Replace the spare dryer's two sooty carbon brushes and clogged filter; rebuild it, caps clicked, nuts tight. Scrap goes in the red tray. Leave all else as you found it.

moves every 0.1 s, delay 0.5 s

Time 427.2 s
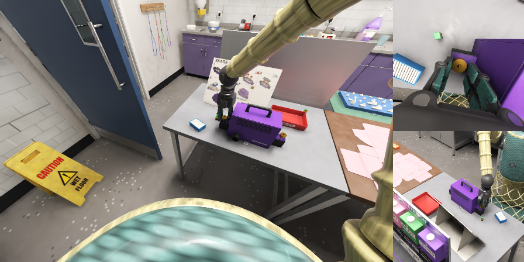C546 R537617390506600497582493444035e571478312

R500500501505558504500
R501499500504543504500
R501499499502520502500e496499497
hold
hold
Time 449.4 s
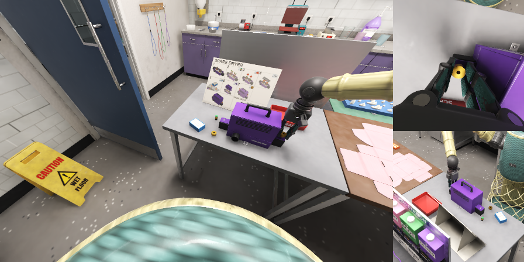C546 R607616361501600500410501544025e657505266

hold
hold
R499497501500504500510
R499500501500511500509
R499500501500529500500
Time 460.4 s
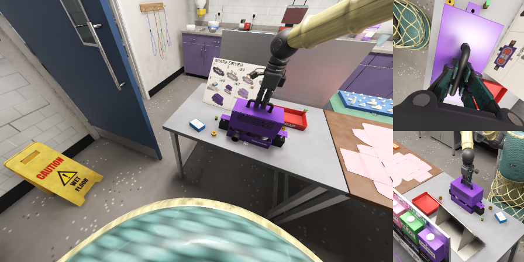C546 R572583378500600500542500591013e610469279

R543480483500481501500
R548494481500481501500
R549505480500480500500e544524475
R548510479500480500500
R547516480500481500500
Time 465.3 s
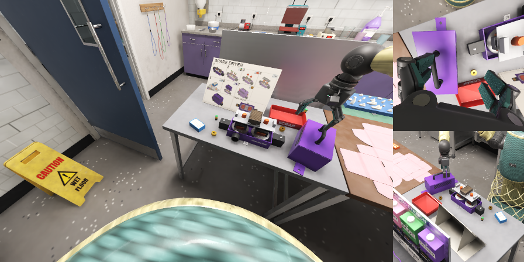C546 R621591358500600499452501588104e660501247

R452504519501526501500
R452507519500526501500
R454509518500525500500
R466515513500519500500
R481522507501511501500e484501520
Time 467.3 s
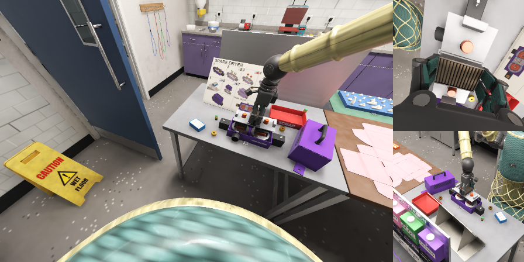C546 R573603377500600500542500591084e616478288

R511473505500510500500
R528481513500519499500
R541492518500527499500e501500499
R546501521500530500500e502504505
R548506521500530500500e500505509
R547508521500530499500e498506512
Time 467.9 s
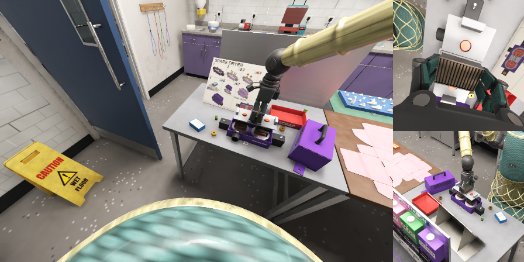C546 R573597377499600500544500590083e616476285

R546509521500530499500e498507514
R545512520500530499500e497509516
R546514520500530499500e498511518
R545515520500530498500e498513520
R544517520501530498500
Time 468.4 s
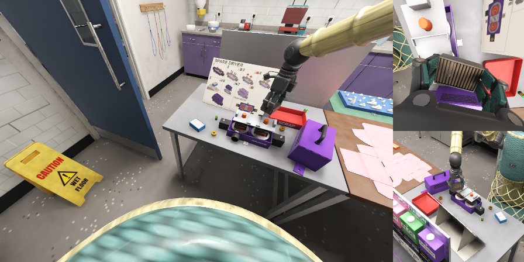C546 R594593387499600500580501560083e617476285

R543521519501530499500
R539524517500528499500
R530529514500525499500
R518531509501518499500
R507526504501509499500
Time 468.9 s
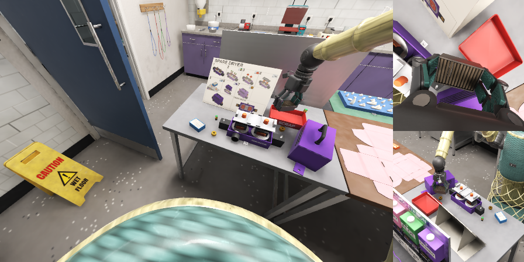C546 R619600398499600499600501507083e617482294

R501518500
R499508499
hold
hold
hold
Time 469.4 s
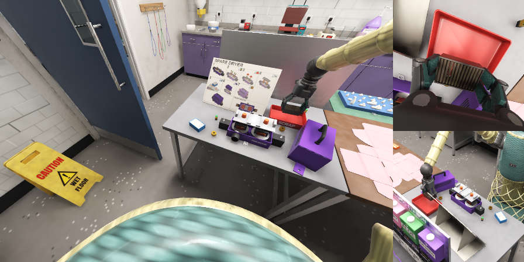C546 R637614406500600500592500460083e616493306

R501509499
R503518498
R504524498
R502523499500501500500
R500518499
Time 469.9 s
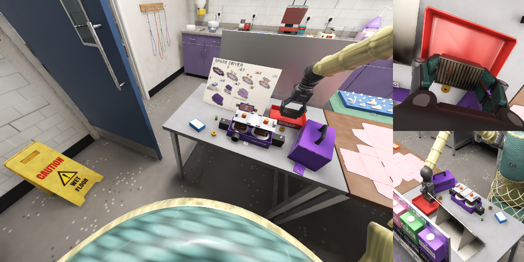C546 R638619406500600500591500458083e616495308

R499512500
R499506500
hold
hold
R500501499500500500510
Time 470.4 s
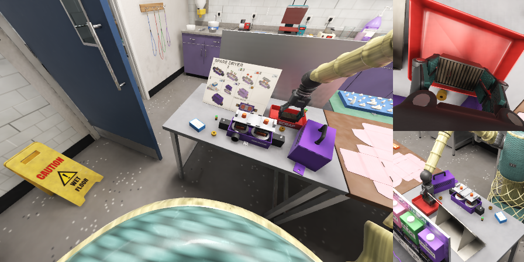C546 R639628405500600500591500458083e618499311

hold
hold
hold
R499494501e502499498
R499487500
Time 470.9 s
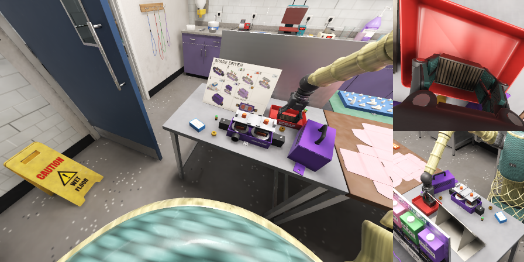C546 R639631405500600500591500458083e618501312

R500479500
R500474500
R499479500
R499493500
R500503500
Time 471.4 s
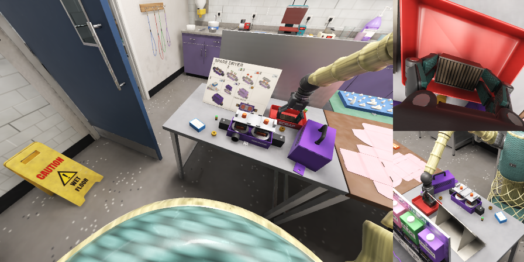C546 R639630405500600500591500458093e619501311

hold
hold
hold
hold
R495489496500500500460
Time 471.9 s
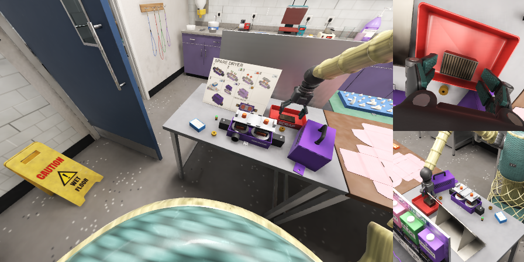C546 R639622405500600500591500458093e618496308

R489478491500500500460
R479469484500500500460
R470467476499500500460
R465468472499500500476e484466472
R463470469
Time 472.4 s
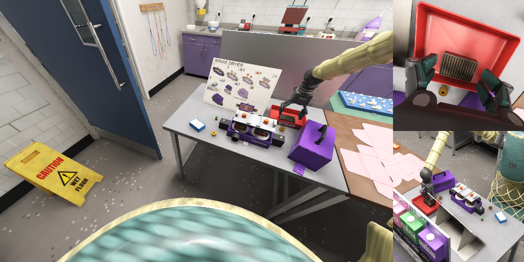C546 R639623405500600500591500458093e618497308

R461472468
R460474468
R459477467
R459479467
R460484467e480478472
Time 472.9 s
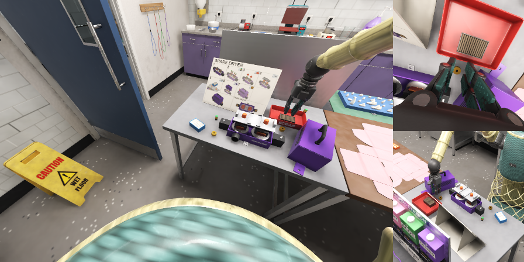C546 R625607394500600500591500458024e612482298

R462490470e483482476
R472500478e488489487
R483507487e493495497
R493508494e498499501
R498503498e501500500
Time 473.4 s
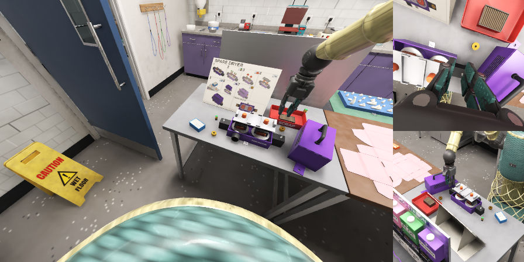C546 R604594377500600500591500458024e599466282

Re502501499
hold
R500501500
R500507500
R501513499
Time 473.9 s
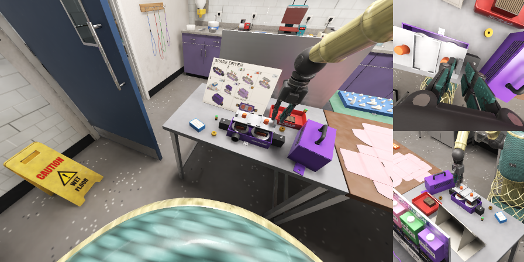C546 R593595368500600500591500458024e593460275

R501516499500501500500
R500515499
R500512499
R500509500
R500505500
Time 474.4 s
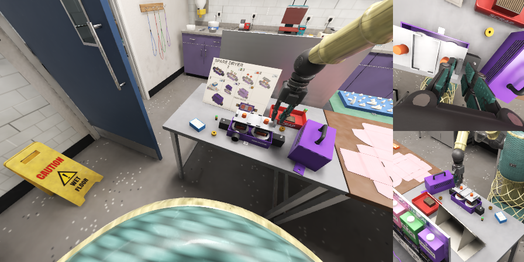C546 R593597368500600500591500458024e593461276

R500502500
hold
hold
R499500500500500499476
hold
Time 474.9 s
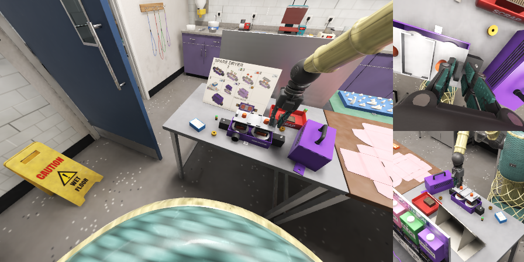C546 R594603368499600500590500457024e594463280

R499499500500500500500
hold
hold
hold
R499496500
R500490500
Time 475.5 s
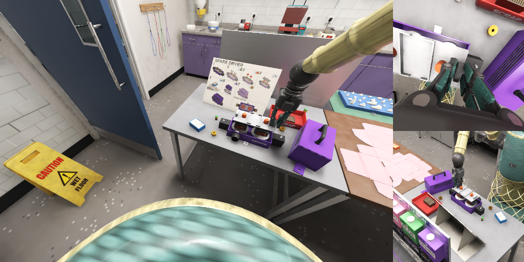C546 R594604368500600500590500457012e593463281

R500486500
R500484500
R500480500
R500475500
R493471504e499493486
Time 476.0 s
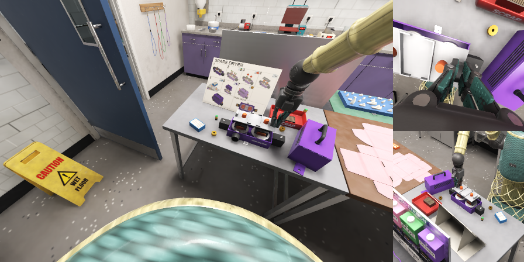C546 R594603368500600500590500457011e593463281

R483469511
R472477519
R462491526
R457504530
R457511530
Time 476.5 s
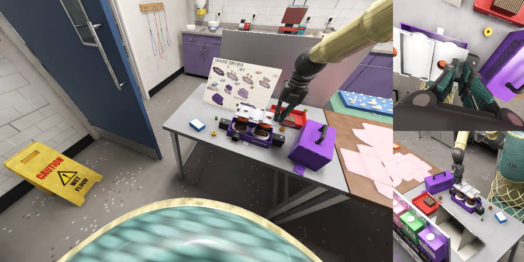C546 R594593368500600500590500457011e592459275

R458514529
R458516528e480513531
R458518528
R459520528501499501500
R460521528
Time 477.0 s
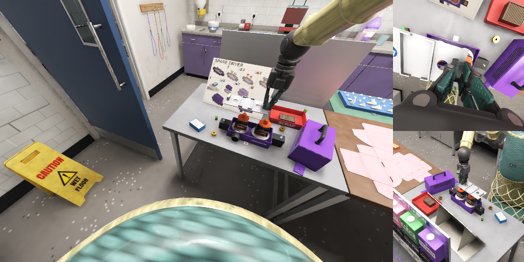C546 R578585378501600499590499457011e582459280

R460522528
R461524527
R462526526
R462527526
R463529525
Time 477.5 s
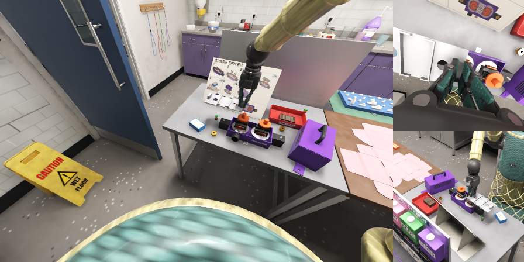C546 R555594394500600499590499457011e569466297

R466532524e479529528
R468535522e481531528
R474535518e484529524
R482533513501499500500e488525520
R491527507
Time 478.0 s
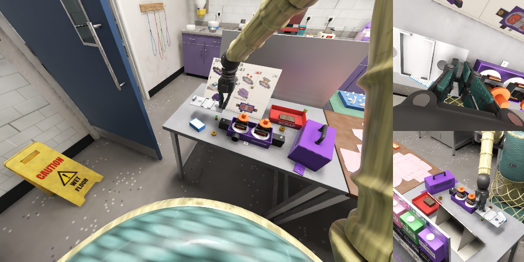C546 R534607408500600499591500458011e555478314

R497520502
R500512500
hold
hold
hold
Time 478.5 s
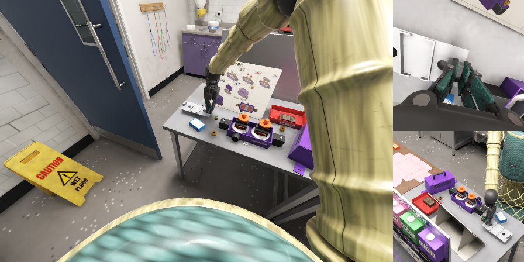C546 R519625419500600499591499458011e544494327

hold
hold
hold
R501500499
hold
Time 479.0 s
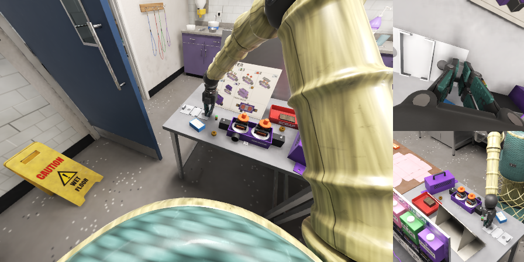C546 R518632419500600500591500458011e543497330

hold
hold
R500500500500500500524
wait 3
R500494500
R500485500
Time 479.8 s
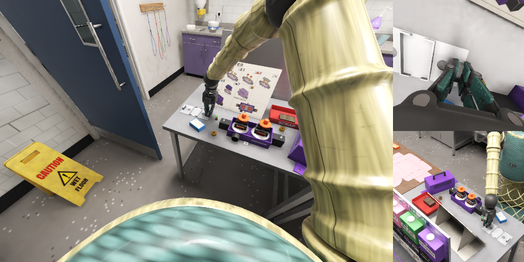C546 R518632419500600500591500458011e544497330

R504475497
R510468491
R519465485
R526467479
R531471476
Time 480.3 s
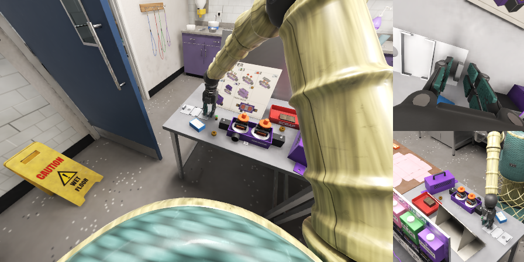C546 R518630419500600500591500458036e544497330

R532473475
R531474476e525476474
R529476477
R524481481499499500500
R517487487
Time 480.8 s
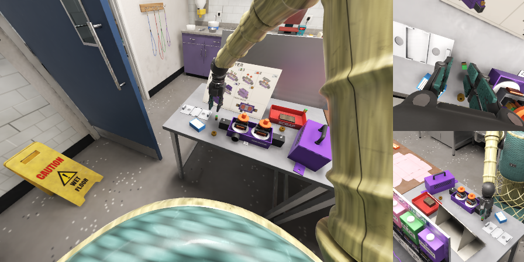C546 R528613412500600500591500458036e549485320

R510492492
R504497497
hold
hold
hold
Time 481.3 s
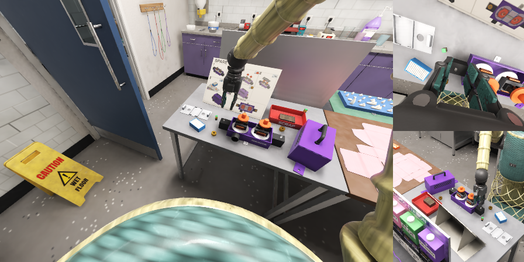C546 R542601400500600500591500459036e561472307

hold
R505491496500499500500
R512482492500497500500
R524479484501495500500
R534483476500494500500
R541488472500493500500
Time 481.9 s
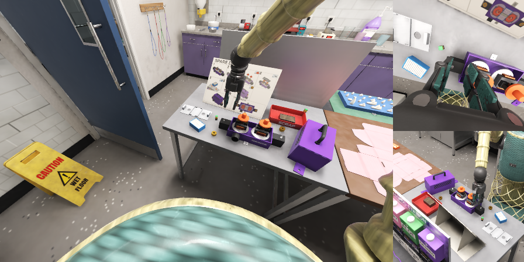C546 R544600399500600500591500459036e563471304

R544493471500493500500
R544497470500493500500e536493474
R543502470499493500500e536496476
R542509471499493500500e533499480
R539515474500494499500e529501485
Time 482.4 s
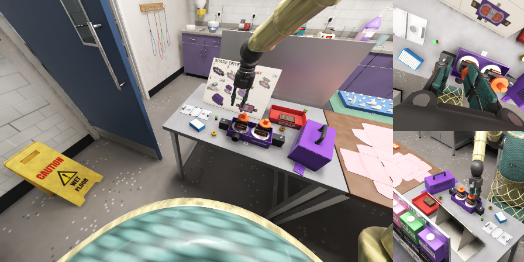C546 R554593393500600500594500465036e570465296

R526522482500495499500e519505497
R513527491
R504524498499499499500
R500517500
R499508499
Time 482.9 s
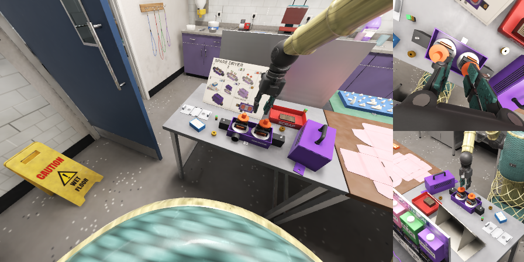C546 R578592377499600500597501478036e589462282

hold
hold
hold
hold
hold
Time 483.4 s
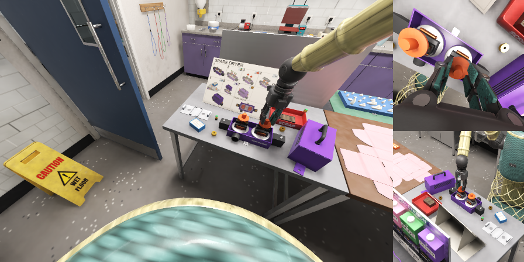C546 R585604372500600500598500483036e595465284

R499499501
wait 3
R500501499500500500473
hold
hold
R500499500
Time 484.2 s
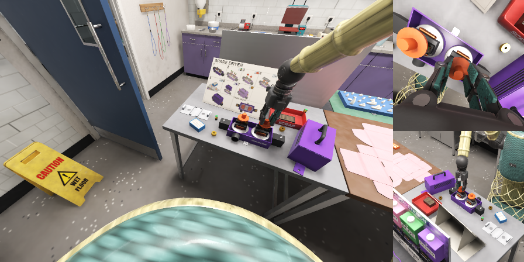C546 R585605372500600500598500482036e594465284

R500494500
R500487500
R500480500
R501476501
R507480509500498500500
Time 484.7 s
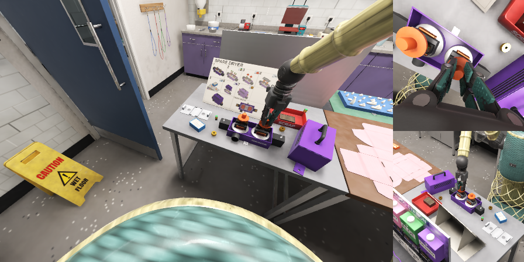C546 R585605372500600500598500482018e594465284

R515482519
R525490530500497500500
R531499538500496500500e522521521
R534507541500496500500
R535510542501496500500
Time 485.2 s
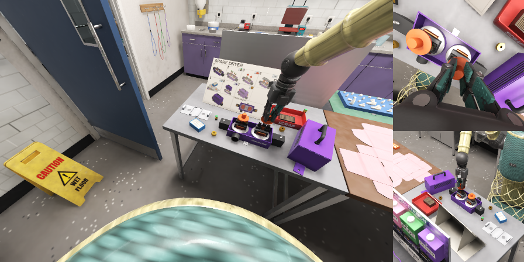C546 R586597372500600500599500483018e594463281

R534510541501496500500
R532511541501496499500
R533514541501496499500
R533515541501496500500
R533515540501496500500
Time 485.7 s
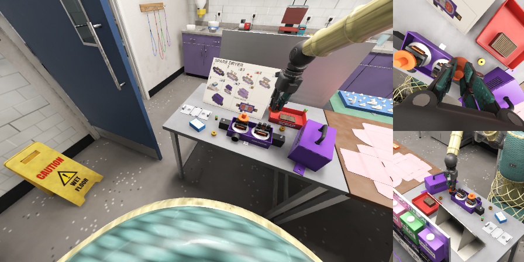C546 R601595390500600499599500489018e603471288

R533516540501496499500
R532517540501496499500e511541529
R531518540501496500500
R532520540501496500500
R531522539501496499500
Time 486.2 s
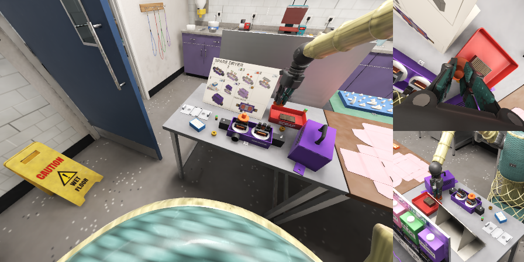C546 R619602412499600499600501497018e611487304

R529526537501496499500
R525529533502496500500
R516533521
R506533509501499499500
R499525502
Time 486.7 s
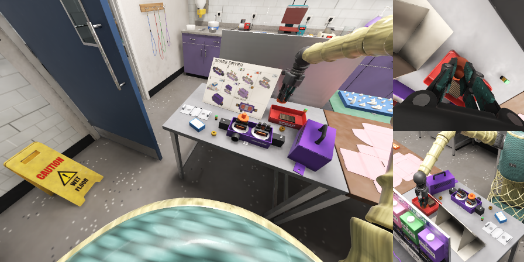C546 R637612433499600499600501504018e616511321

R497516501
R498509500
hold
hold
R500500500
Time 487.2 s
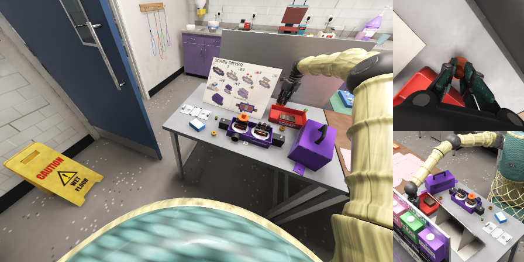C546 R646628445500600500600500508018e616535333

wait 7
R500499500500500500510
hold
hold
hold
R499497500
R499487500
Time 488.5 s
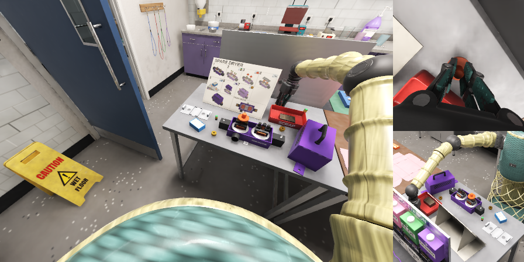C546 R646631445500600500600500509018e616538334

R499475500
R499460499
R498451498500499500500
R493447494500495500500
R486452487500491500500
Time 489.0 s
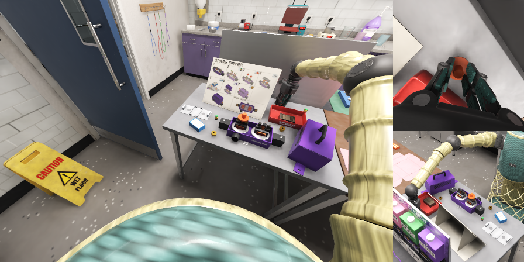C546 R646630445500600500600500509028e616537334

R476461476500487500500
R468471467500485500500
R463478463499484500500e505453465
R461483462499484500500e505459465
R461488461499484501500
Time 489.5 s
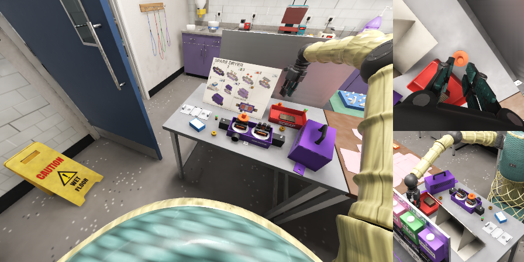C546 R644607443500600500599500514028e615526330

R460490461499485501500
R460492461499485501500
R459494460499484501500
R460497460499484501500
R460498460500484501500e503481473
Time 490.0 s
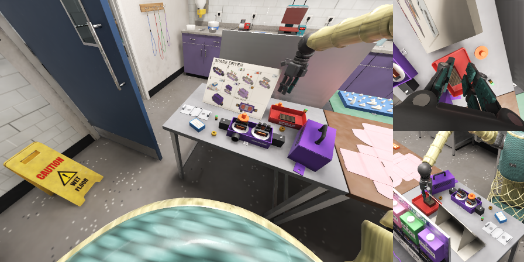C546 R626594425501600501591499540028e616500313

R460501460500484500500e503484475
R459503460499484500500e502486478
R460506461499485501500
R461511462499485501500
R463518464499484501500
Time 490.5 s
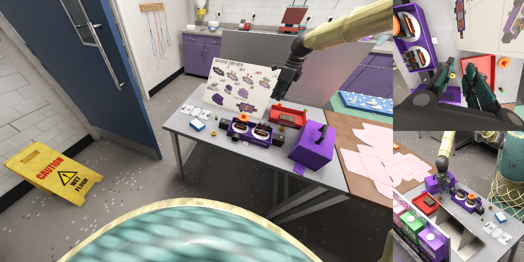C546 R605591404500600500576500565028e616484296

R468526469499485501500
R480532481499490501500
R492533492500494500500
R498526498
R499517500
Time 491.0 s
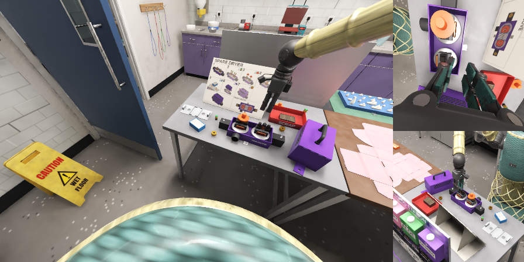C546 R584595383500600501554499584028e616476285

R500508500
hold
hold
hold
R499499500500500500478
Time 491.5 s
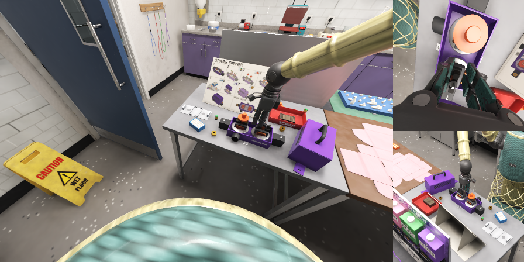C546 R577610375500600500542500591028e615478288

R498499499
hold
R499499500
R499494500e505501497
R500487500e506499493
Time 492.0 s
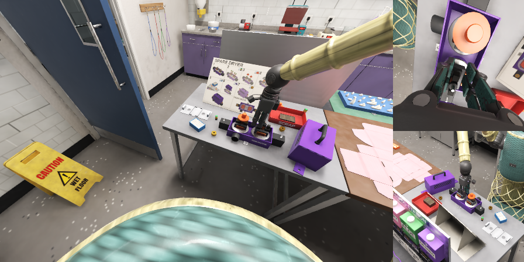C546 R577611376500600500542500591028e615478289

R500477500e504495488
R501471502e503493486
R511472510e506498490
R524479519
R534492527
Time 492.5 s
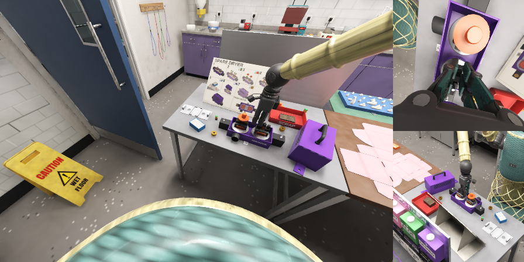C546 R577609375500600500542500591013e615478289

R539503531
R540510533500500500500
R540513533
R541514532
R541515532
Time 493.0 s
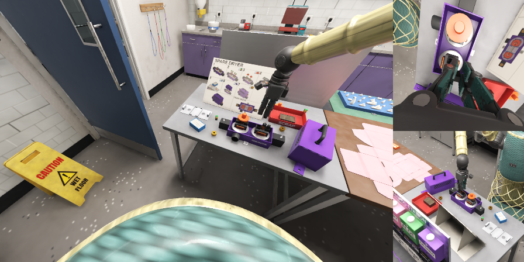C546 R584597381500600500542500591013e619477284

R540515532e511527520
R539516532e510528520
R540517532e508529521
R539517531e506529522
R537516530e504529521
